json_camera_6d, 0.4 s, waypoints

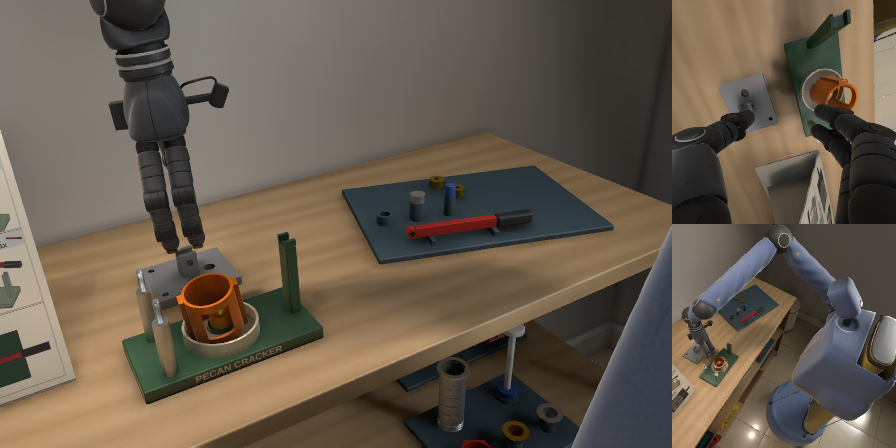R -190 -9 782, 12 90 42, 18 40 -90, 78, tips 0 -51 176, 15 49 178, -15 49 178. Camera 481, -4 -89 -46
{"arm": {"position": [-0.190, -0.009, 0.782], "rotation": [0.976, -0.186, 0.113, 0.180, 0.395, -0.901], "gripper": 0.078, "thumb": [0.000, -0.051, 0.176], "index": [0.015, 0.049, 0.178], "middle": [-0.015, 0.049, 0.178]}}

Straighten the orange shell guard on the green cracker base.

{"arm": {"position": [-0.180, -0.004, 0.751], "rotation": [0.667, -0.445, 0.598, 0.727, 0.211, -0.653], "gripper": 0.078, "thumb": [0.000, -0.051, 0.177], "index": [0.015, 0.050, 0.178], "middle": [-0.015, 0.049, 0.178]}}
